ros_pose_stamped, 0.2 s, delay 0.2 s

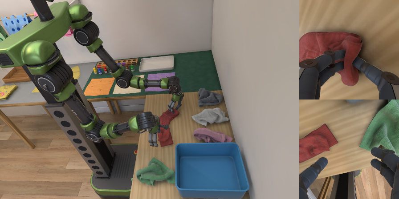R 474 -225 162, 0 0 -100, -18 -98 0, 78, tips 0 -48 146, 12 47 147, -12 47 147. L 556 112 24, -31 -27 -91, 69 60 -41, 11, tips 0 14 144, 12 -14 146, -12 -13 146. Base. Camera 651 -893 1062, -18 73 -66, 98 9 -17
right_pose: {position: {x: 0.4739, y: -0.2249, z: 0.1617}, orientation: {x: -0.996, y: 0.091, z: -0.001, w: 0.002}}
right_gripper: {position: 0.0776}
right_thumb: {thumb_x: 0.0000, thumb_y: -0.0480, thumb_z: 0.1458}
right_index: {index_x: 0.0115, index_y: 0.0466, index_z: 0.1467}
right_middle: {middle_x: -0.0115, middle_y: 0.0468, middle_z: 0.1468}
left_pose: {position: {x: 0.5555, y: 0.1124, z: 0.0235}, orientation: {x: -0.407, y: -0.889, z: 0.191, w: 0.088}}
left_gripper: {position: 0.0105}
left_thumb: {thumb_x: 0.0000, thumb_y: 0.0141, thumb_z: 0.1440}
left_index: {index_x: 0.0115, index_y: -0.0139, index_z: 0.1455}
left_middle: {middle_x: -0.0115, middle_y: -0.0132, middle_z: 0.1456}
base: {forward: 0.0000, left: 0.0000, turn_left: 0.000}

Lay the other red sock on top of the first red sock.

right_pose: {position: {x: 0.4740, y: -0.2249, z: 0.1616}, orientation: {x: -0.996, y: 0.091, z: -0.001, w: 0.002}}
right_gripper: {position: 0.0778}
right_thumb: {thumb_x: 0.0000, thumb_y: -0.0477, thumb_z: 0.1452}
right_index: {index_x: 0.0115, index_y: 0.0470, index_z: 0.1467}
right_middle: {middle_x: -0.0115, middle_y: 0.0466, middle_z: 0.1465}
left_pose: {position: {x: 0.5776, y: 0.1314, z: 0.0266}, orientation: {x: -0.409, y: -0.891, z: 0.178, w: 0.082}}
left_gripper: {position: 0.0083}
left_thumb: {thumb_x: 0.0000, thumb_y: 0.0127, thumb_z: 0.1441}
left_index: {index_x: 0.0115, index_y: -0.0128, index_z: 0.1455}
left_middle: {middle_x: -0.0115, middle_y: -0.0127, middle_z: 0.1450}
base: {forward: 0.0000, left: 0.0001, turn_left: 0.001}
